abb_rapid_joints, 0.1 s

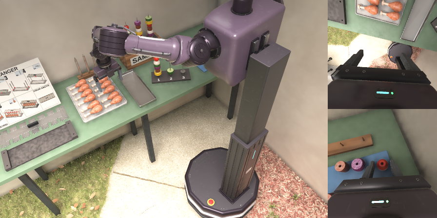R joints 53 55 -118 48 10 -6 -59, 556 -583 28, 67 -22 -71, -31 -95 0, 45. L joints -39 122 17 100 -60 20 121, 451 429 293, 0 0 -100, 0 -100 0, 110. Torso joints 946. Base. Camera -533 803 1245, 54 -37 -76, -63 -77 -7
T_ROB_R: MoveAbsJ [52.8,55.0,-118.3,48.2,10.3,-6.1,-59.1], vmax, fine, tool0;
T_ROB_R: g_MoveTo 45.2;
T_ROB_L: MoveAbsJ [-38.9,122.1,16.9,99.8,-59.6,19.7,120.9], vmax, fine, tool0;
T_ROB_L: g_MoveTo 110.0;
Set_torso [946.3];
Set_base [0.0,0.0,0.0];

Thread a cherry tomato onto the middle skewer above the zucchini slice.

T_ROB_R: g_MoveTo 24.2;
